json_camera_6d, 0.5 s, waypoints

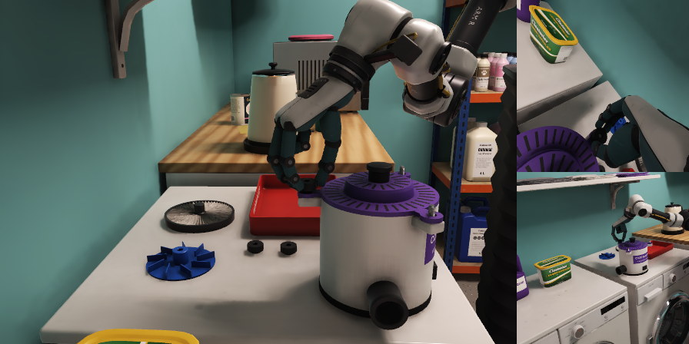R 68 9 619, 3 96 29, -96 11 -27, 20, tips 15 29 124, 24 64 125, 5 65 125, -10 40 61, -21 39 55. Base. Camera 354, -3 -96 -28
{"arm": {"position": [0.068, 0.009, 0.619], "rotation": [0.293, 0.266, -0.918, -0.956, 0.112, -0.273], "gripper": 0.020, "thumb": [0.015, 0.029, 0.124], "index": [0.024, 0.064, 0.125], "middle": [0.005, 0.065, 0.125], "ring": [-0.010, 0.040, 0.061], "little": [-0.021, 0.039, 0.055]}, "base": [0.000, 0.000, 0.000]}

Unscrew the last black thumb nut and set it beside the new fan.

{"arm": {"position": [0.068, 0.008, 0.619], "rotation": [0.699, 0.182, -0.692, -0.715, 0.219, -0.664], "gripper": 0.005, "thumb": [0.016, 0.051, 0.117], "index": [0.022, 0.054, 0.121], "middle": [0.005, 0.053, 0.120], "ring": [-0.010, 0.041, 0.057], "little": [-0.021, 0.040, 0.052]}, "base": [0.000, 0.000, 0.000]}
